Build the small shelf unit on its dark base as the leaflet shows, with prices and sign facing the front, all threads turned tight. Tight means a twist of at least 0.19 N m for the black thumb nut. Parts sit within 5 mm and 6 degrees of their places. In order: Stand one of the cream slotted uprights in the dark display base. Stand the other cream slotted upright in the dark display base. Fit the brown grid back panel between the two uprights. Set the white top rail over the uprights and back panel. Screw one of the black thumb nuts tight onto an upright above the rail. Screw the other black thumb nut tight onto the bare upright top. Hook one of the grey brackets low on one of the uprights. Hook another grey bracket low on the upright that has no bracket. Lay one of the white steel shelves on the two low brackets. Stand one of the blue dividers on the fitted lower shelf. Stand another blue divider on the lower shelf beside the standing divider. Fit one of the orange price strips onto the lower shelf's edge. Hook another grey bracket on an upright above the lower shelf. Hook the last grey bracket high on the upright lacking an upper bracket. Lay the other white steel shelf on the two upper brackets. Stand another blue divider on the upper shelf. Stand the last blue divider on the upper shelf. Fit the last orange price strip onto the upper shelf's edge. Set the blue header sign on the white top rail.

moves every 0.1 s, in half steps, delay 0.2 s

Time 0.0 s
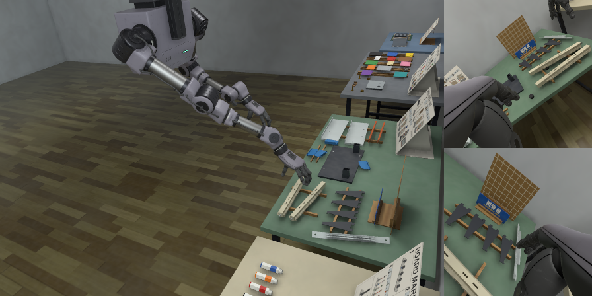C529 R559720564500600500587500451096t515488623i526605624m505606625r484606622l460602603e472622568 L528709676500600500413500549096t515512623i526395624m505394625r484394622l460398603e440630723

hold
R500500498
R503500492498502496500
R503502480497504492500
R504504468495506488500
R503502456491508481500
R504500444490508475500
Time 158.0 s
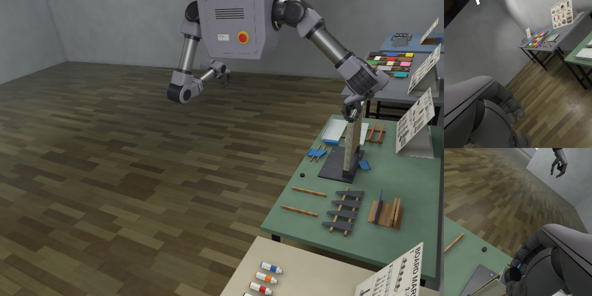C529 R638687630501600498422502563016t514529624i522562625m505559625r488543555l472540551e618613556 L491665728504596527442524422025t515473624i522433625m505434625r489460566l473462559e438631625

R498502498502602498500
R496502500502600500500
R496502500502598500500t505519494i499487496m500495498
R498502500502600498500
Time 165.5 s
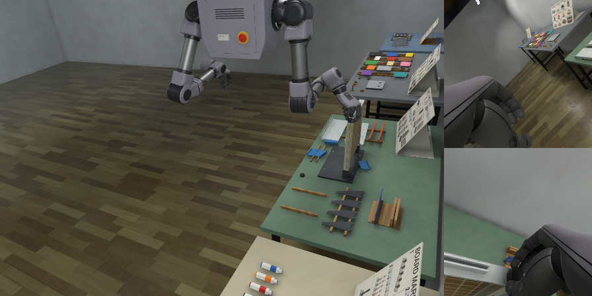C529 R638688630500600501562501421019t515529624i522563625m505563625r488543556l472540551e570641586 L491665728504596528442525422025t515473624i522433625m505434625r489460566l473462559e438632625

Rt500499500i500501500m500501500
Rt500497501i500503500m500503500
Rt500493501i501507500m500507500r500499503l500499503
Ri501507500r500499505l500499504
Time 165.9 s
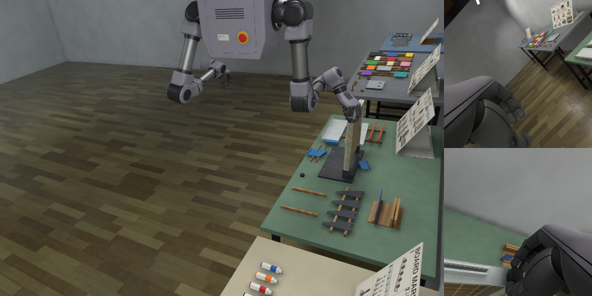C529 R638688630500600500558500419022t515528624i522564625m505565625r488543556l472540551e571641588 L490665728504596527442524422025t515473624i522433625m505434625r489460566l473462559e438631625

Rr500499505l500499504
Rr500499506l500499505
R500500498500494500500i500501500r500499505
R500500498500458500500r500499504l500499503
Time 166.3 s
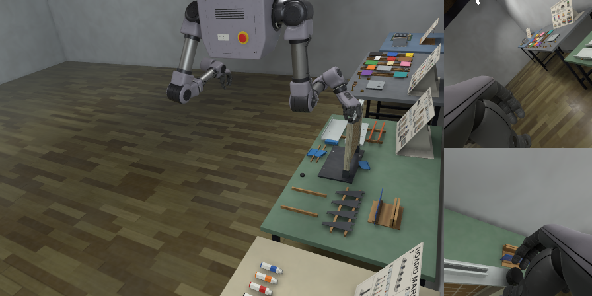C529 R638688630500600500558500419035t515522625i523571625m505572625r488542560l473539555e571641588 L490665728504596527442524422025t515473624i522433625m505434625r489460566l473462559e438632625

R500500498500418502500
R498502498500398502500
R500500498502394500500
R500498500502392498500
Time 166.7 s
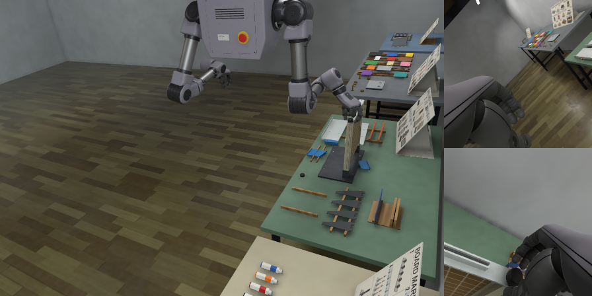C529 R638688629499600500580500439036t515521625i523572625m505572625r489540566l473538559e567641581 L490665728504596527442524422025t515473624i522433625m505434625r489460566l473462559e438632625

R500498500502392498500
R498500502502390500500
R498500500502392500500
R498498500502392500500
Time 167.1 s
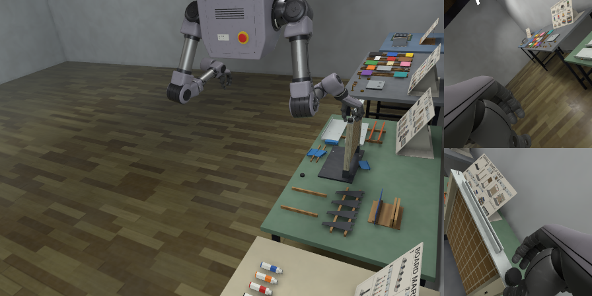C529 R638688629500600499599500513036t515521625i523572625m505572625r489540566l473538559e567634559 L490665728504596527442524422025t515473624i522433625m505434625r489460566l473462559e438631625

R500498500502392502500
R500498502502394502500
R500498502502396502500
R498500500502400502500
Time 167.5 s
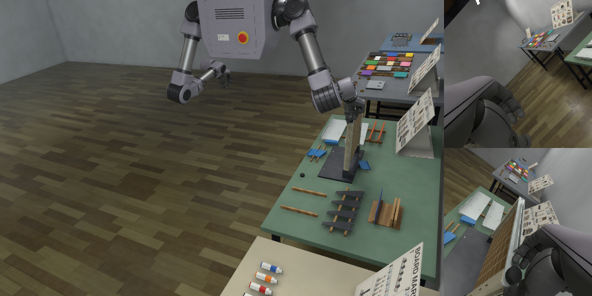C529 R638688629500600498561501579036t515521625i523572625m505572625r489540566l473538559e586619541 L490665728504596527442524422025t515473624i522433625m505434625r489460566l473462559e438631625

R502500498500404502500
R502498500500406502500
R500498502500404502500
R498496502500400502500t500505500i500497500m500497500
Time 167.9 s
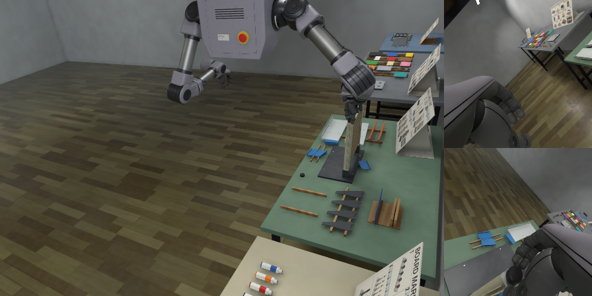C529 R638688629501600499493501600036t515521625i523572625m505572625r489540566l473538559e611604539 L490665728504596527442524422025t515473624i522433625m505434625r489460566l473462559e438631625

R498496502500398504500t500507500i499494500m500495500
R498498502500412504500i499491500m500495500
R498498502500446504500t500506500i500495500m500495500
R500500500500498502500t500505500i500495500m500495500
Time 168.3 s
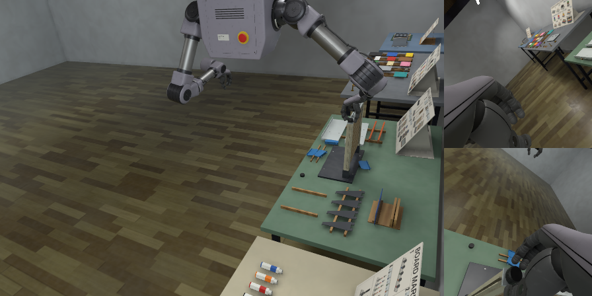C529 R638688629502600499429502571029t515525625i522570625m505569625r489540566l473538559e619608550 L490665728504596527442524422025t515473624i522433625m505434625r489460566l473462559e438632625

R502500500500554500500t501503499i500499500m500499500
R500502500498590500500t501508497i500496498m500498498r500500498l500500499
R500502498498604500500t502512496i500494498m500496498r500500497l500500497
R500500500502604500500t502513496m500494498
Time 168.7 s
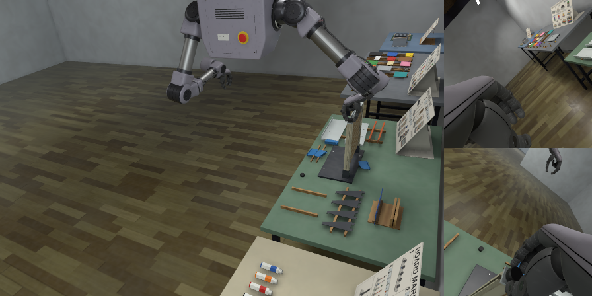C529 R638688630501600500425501567020t514529625i522564626m505564626r489540566l473538559e619610552 L491665728504596527442524422025t515473624i522433625m505434625r489460566l473462559e438631625

R500498502504598498500t502515495i499492498m500493497r500500497l500500498
R498498502502596498500r500500497l500500498
R498498502502598498500t502516495i499490497m500492497l500500498
R500498502502602498500r500500497l500500498
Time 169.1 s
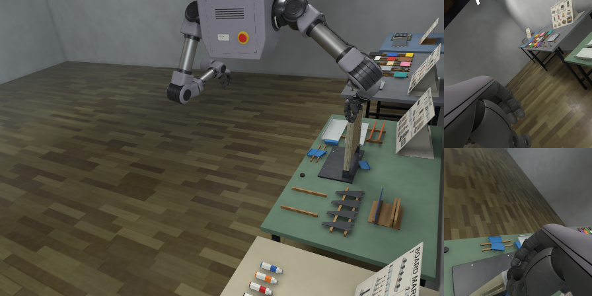C529 R638688629500600498489502599017t515531624i522563625m505564625r489540562l473538556e613604540 L491665728504596527442524422025t515473624i522433625m505434625r489460566l473462559e438631625

R502498504500604498500
R502498504500606498500r500501497l500501498
R502498502500608498500
R502498500500608498500
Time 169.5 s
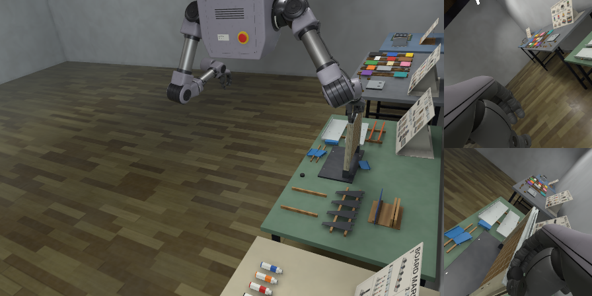C529 R638688629499600499558502582017t514531624i522563625m505563625r489540559l473538554e589618540 L490665728504596527442524422025t515473624i522433625m505434625r489460566l473462559e438632625

R502498500498608498500r500501499l500501499
R500498500498610498500
R500498502498608498500
R500498502498610498500r500501499l500501499
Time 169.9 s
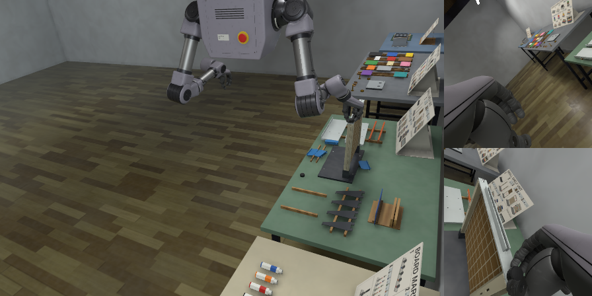C529 R638688629499600500599501517017t514531624i522563625m505563625r488541557l473539552e569633557 L490665728504596527442524422025t515473624i522433625m505434625r489460566l473462559e438632624

R500498502498610500500
R500498500498604500500t502513496i499493498m500494498
R500498500498572500500t501505499i500497499m500498499
R500498500498536500500t500499500i500501500m500501500r500499501l500499501
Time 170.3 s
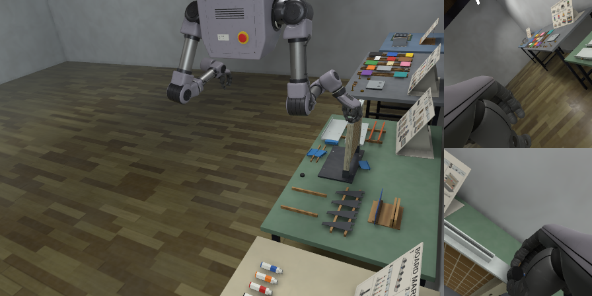C529 R638688630500600501582501442017t514531624i522563625m505563625r488543556l472540551e566640579 L490665728504596528442524422025t515473624i522433625m505434625r489460566l473462559e438632625

hold
R500498500i500501500m500501500
Rt501500500i500501500
Rt500498500i500503500m500502500
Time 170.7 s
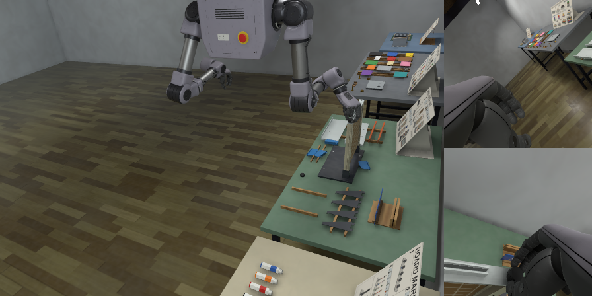C529 R638688629500600500558500419021t514529624i522564625m505565625r488542556l472539552e571641587 L490665728504596527442524422025t515473624i522433625m505434625r489460566l473462559e438631625

Rt500493500i501507500m500506500r500499502l500500502
Rt501493500m500506500r500499505l500499504
Rt501495500r500498506l500499505
R500500500500496500500r500499506l500499505
R500500500500462500500m500501500r500500504
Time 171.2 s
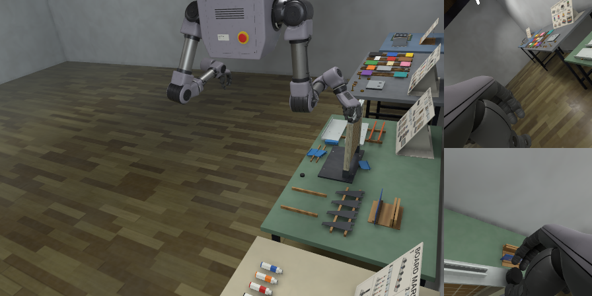C529 R638688629500600500558500419032t514523624i523571625m505570625r488541559l473539554e571641587 L490665728504596527442524422025t515473624i522433625m505434625r489460566l473462559e438631625

R500500500500422502500r500500503
R498502498500398502500l500500501
R500500498500392498500
R500500500502390498500
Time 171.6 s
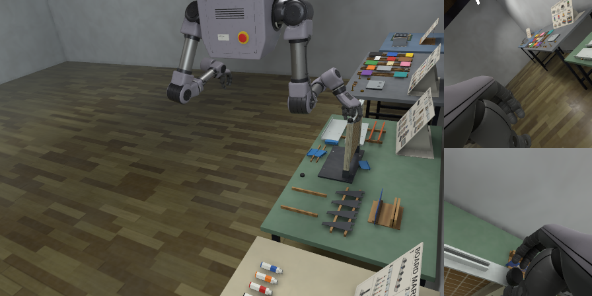C529 R638688630499600500578501438035t515522624i523572625m505572625r489540565l473538559e567641582 L490665728504596527442524422025t515473624i522433625m505434625r489460566l473462559e438632625

R498500500502394500500
R500498500502390500500
R500498500502392500500
R500498502502390500500
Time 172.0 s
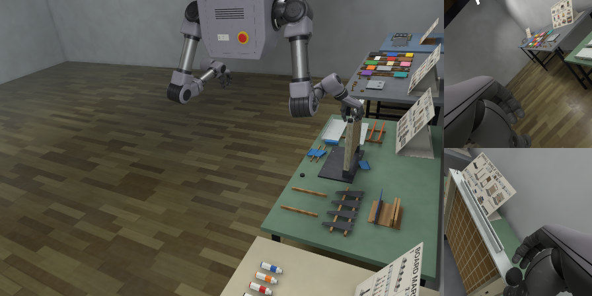C529 R638688629499600499599501511036t515521624i523572625m505572625r489540566l473538559e567634560 L490665728504596527442524422025t515473624i522433625m505434625r489460566l473462559e438631625

R498498502502392502500
R498498500502394502500
R500500500502396502500
R500500500502400502500
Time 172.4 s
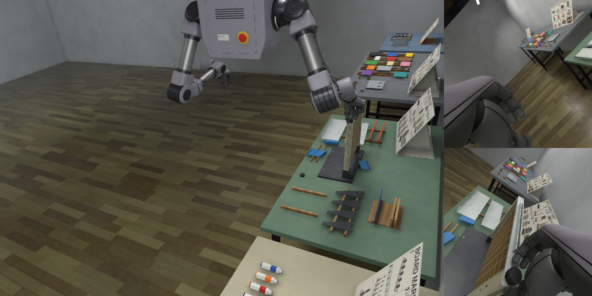C529 R638688630500600498563501578036t515521624i523572625m505572625r489540566l473538559e586620541 L490665728504596527442524422025t515473624i522433625m505434625r489460566l473462559e438631625

R500498500500406502500
R500498500500404502500
R500498500500400502500
R500496502502396502500t500503500i500497500m500497500
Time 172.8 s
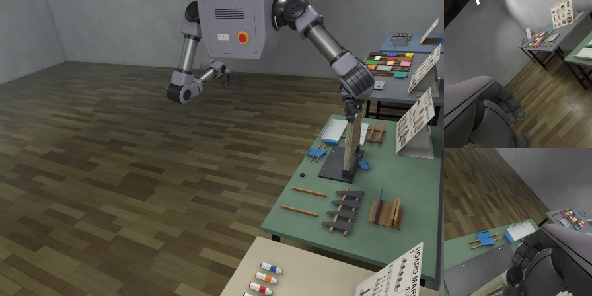C529 R638688629501600499495502600036t515521624i523572625m505572625r489540566l473538559e610605539 L491665728504596527442524422025t515473624i522433625m505434625r489460566l473462559e438631625

R498496502502394504500t500506500i499494500m500494500
R498498504500410504500t500509500i499491500m500491500
R498498504500448502500t500504500i500496500m500496500
R500500500498496502500t500498500i500496500m500495500
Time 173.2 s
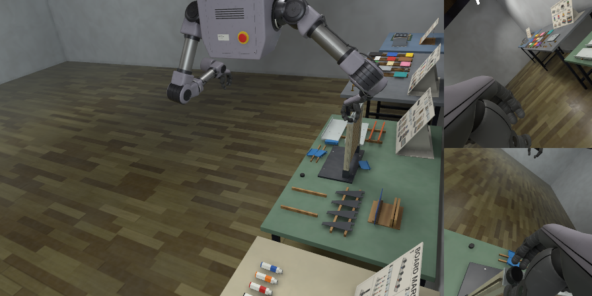C529 R638688629501600500429501570030t515524624i522569625m505569625r489540566l473538559e619608551 L491665728504596527442524422025t515473624i522433625m505434625r489460566l473462559e438632625

R502500498498554500500t500502499i500499499m500500499
R502502498500592500500t501510498i500495499m500496499r500501498l500500498
R500502498500604500500t501517496i499493498m500494498r500500497
R500500500500602500500t502517495i499491497m500492497r500500497l500500497
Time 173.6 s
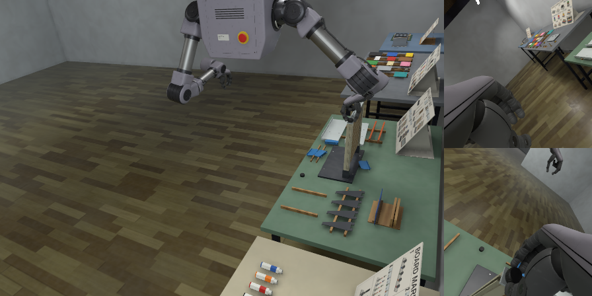C529 R638688630501600499425501566022t515527624i522563625m505563625r489540566l473538559e618610552 L490665728504596527442524422025t515473624i522433625m505434625r489460566l473462559e438631625

R500500502502600500500i499490497m500492497r500500497
R498500502504598498500m500492497r500500497l500500498
R498498502502598498500r500500497l500500498
R498498502500602498500t503516495r500501497l500500498
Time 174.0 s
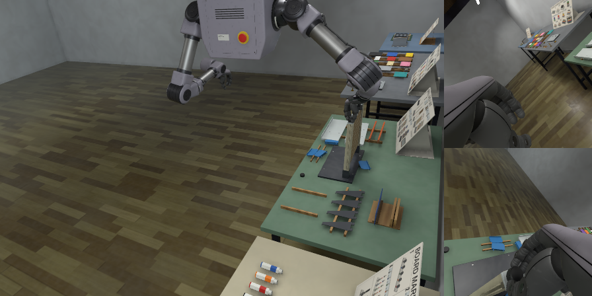C529 R638688629500600498489502599017t514531624i522563625m505563624r489540562l473538556e612604540 L491665728504596527442524422025t515473624i522433625m505434625r489460566l473462559e438631625

R502498502500604498500
R502500502500606496500r500501498l500501498
R502500500500610496500
R500498500500608498500r500501498l500501498
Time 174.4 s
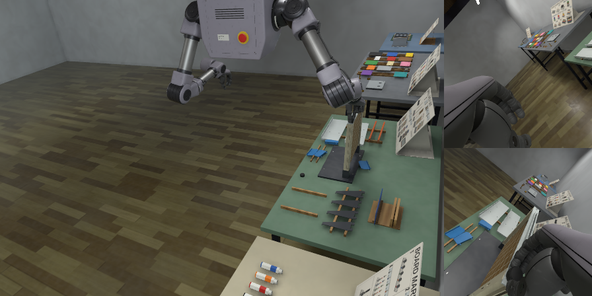C529 R638688630499600499557502582017t515530624i522562625m505562625r488541558l473538554e589618540 L490665728504596527442524422025t515473624i522433625m505434625r489460566l473462559e438632625

R500498500500610498500
R500500502498610498500
R500498502498608500500r500501499l500501499
R500498500498610500500
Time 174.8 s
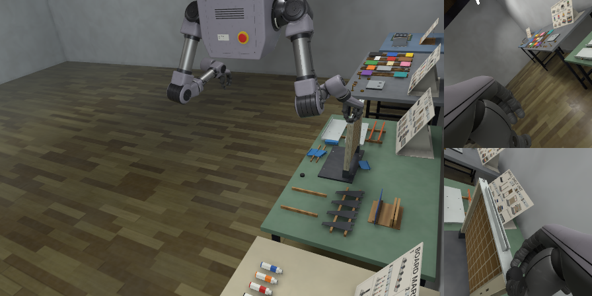C529 R638688629499600500598501517017t515530624i522562625m505562625r488542556l473539552e568633557 L490665728504596527442524422025t515473624i522433625m505434625r489460566l473462559e438632625

R500498500498608500500
R500498502498606500500t502513497i499493498m500494498
R500498502498574500500t501505499i500497499m500498499
R500498500498536500500t500499500i500501500m500501500
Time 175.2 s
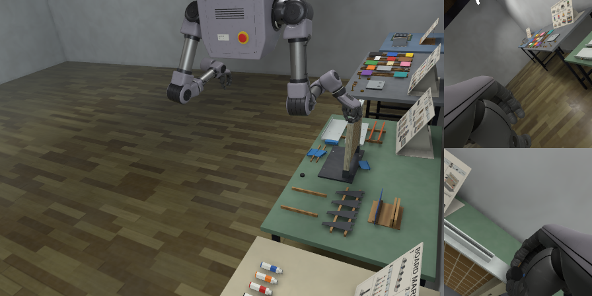C529 R638688629499600501582501443017t515530624i522562625m505562625r488543555l472540551e566640579 L490665728504596527442524422025t515473624i522433625m505434625r489460566l473462559e438632625

hold
Ri500501500m500501500
Rt500500499i500501500
Rt500498500i500503500m500502500
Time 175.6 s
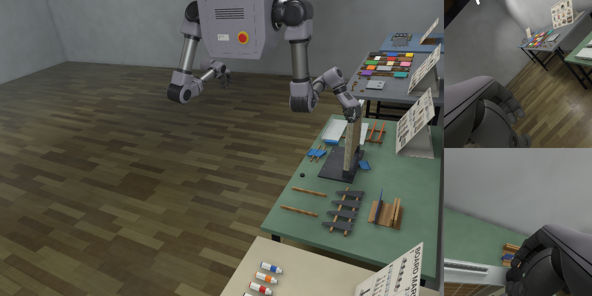C529 R638688629500600501558501419020t515528624i522564625m505564625r488543555l472540551e571641587 L490665728504596527442524422025t515473624i522433625m505434625r489460566l473462559e438631625

Rt500493500i501507500m500507500r500499503l500499502
Rm500507500r500497506l501498505
Rr500497507l501498505
R500500500500496500500i500502500m500502500r500499506l500499505
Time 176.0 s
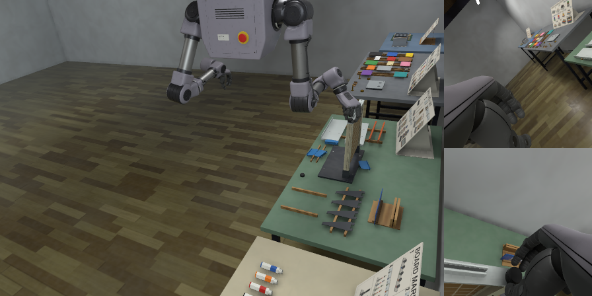C529 R638688629500600500558500419030t515524624i522569625m505568625r488542557l472539552e571641587 L490665728504596527442524422025t515473624i522433625m505434625r489460566l473462559e438631625

R500500500500462500500m500501500r500500504l500500504
R500500500500420500500r500500503
R500502498500398500500
R500500500500394500500
